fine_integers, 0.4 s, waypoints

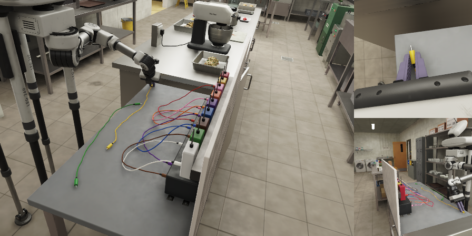R 469 446 16, -8 56 -83, 99 11 -2, 10. Base. Camera 1002 -885 717, -22 81 -55, 95 31 9
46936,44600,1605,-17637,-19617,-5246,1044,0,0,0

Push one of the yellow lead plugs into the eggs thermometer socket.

49542,42160,6306,-18960,-18594,-5678,0,-1,-8,-1
